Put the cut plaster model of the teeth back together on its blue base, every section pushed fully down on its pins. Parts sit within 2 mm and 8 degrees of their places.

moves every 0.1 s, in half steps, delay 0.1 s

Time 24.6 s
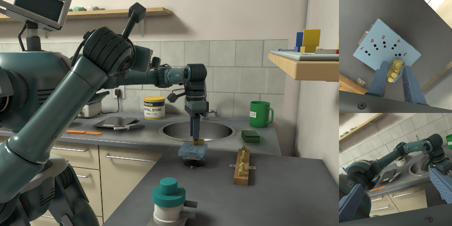C513 R478507425505507600597523493110e426557355 L523575490500600500479500598025e494531559

L549498432500452500500
L554506421502444500500
L554506419500440500500
L554506419500440498500
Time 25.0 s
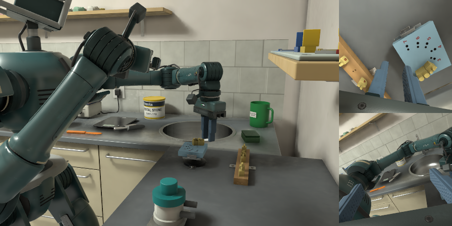C513 R478507425505507600597523493110e426557355 L534575475499600500444499583025e501530543

L556506419500440498500
L556508419500442498500
L556510421500442498500
L549518430500448500500
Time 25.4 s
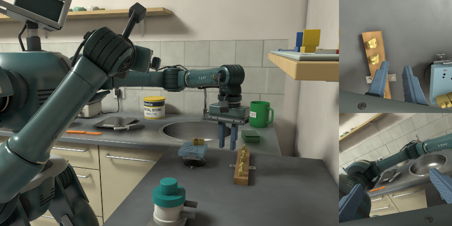C513 R478507425505507600597523493110e426557355 L548576456499600500411499545025e504529516

L539532442500458500500
L524546465500474498500
L511554487
L504552500
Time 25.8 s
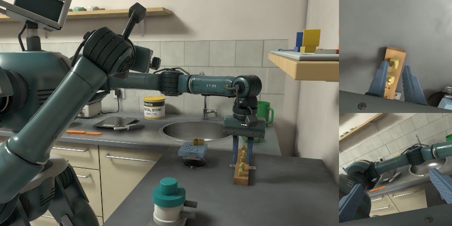C513 R478507425505507600597523493110e426557355 L554585448499600501403499526025e502532501

L502542500
L500528500
hold
hold
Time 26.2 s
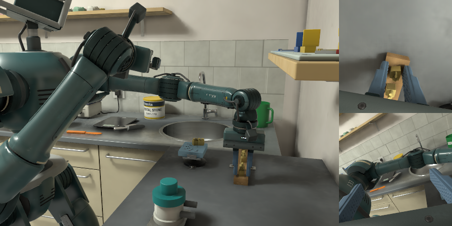C513 R478507425505507600597523493110e426557355 L554591448500600501403500526025e502535502

hold
L500500500500500500475
hold
hold
hold
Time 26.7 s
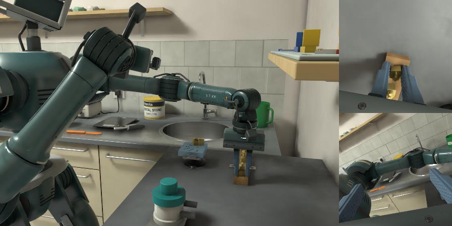C513 R478507425505507600597523493110e426557355 L554591448500600500403500526016e502535502

L500496500
L500482500
L500468500
L500458500
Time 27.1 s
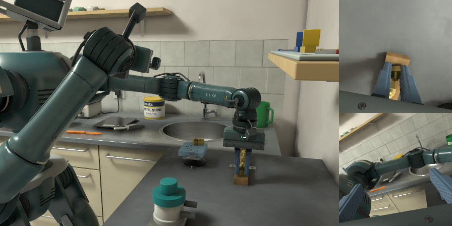C513 R478507425505507600597523493110e426557355 L554589448500600500403500526015e502533502

L496448504
L489438517500506500500
L476438533500516500500
L457456556500528500500
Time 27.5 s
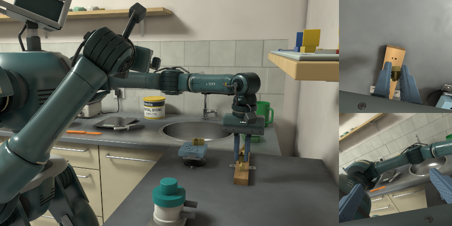C513 R478507425505507600597523493110e426557355 L552577450500600500404500529015e504528509

L441478571500538500500
L436490577500542502500
L436494579500542502500
L436496579500542502500
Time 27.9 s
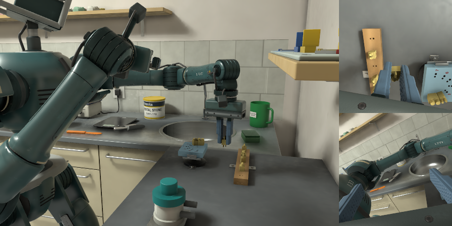C513 R478507425505507600597523493110e426557355 L539572465501600500416501555015e503529533

L436496577500542502500
L436496575502542502500
L439498571502540502500
L451502560500534502500
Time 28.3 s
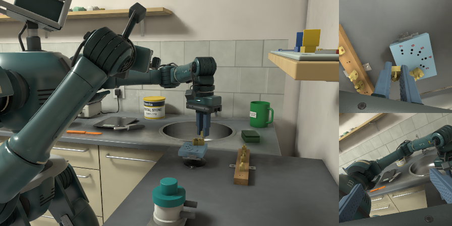C513 R478507425505507600597523493110e426557355 L527570479501600500435500576015e499529548

L464510546500526502500
L479522525500514500500
L490532508
L498536502
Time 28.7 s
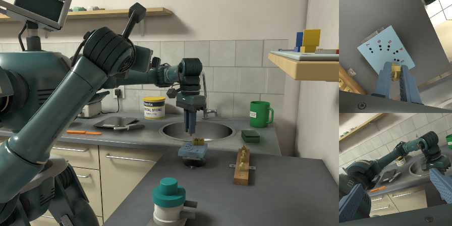C513 R478507425505507600597523493110e426557355 L518573489500600500451501587015e494531559

L500530500
L500516500
hold
hold
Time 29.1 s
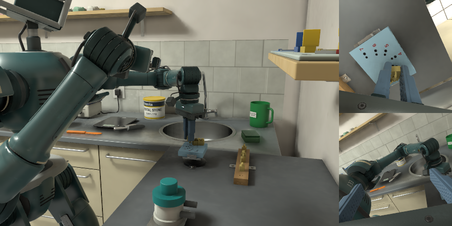C513 R478507425505507600597523493110e426557355 L518579490500600500451500587015e493533560

L500500500
hold
L502500500
L502504500
L502508500
L500510500
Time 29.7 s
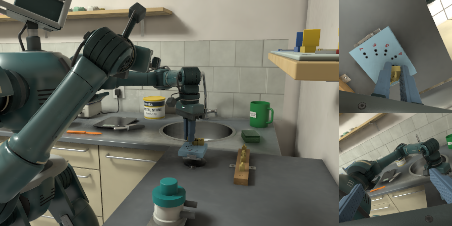C513 R478507425505507600597523493110e426557355 L518580490500600500451500587015e493533560

L500510500
L500512500
L500512500
L500510500
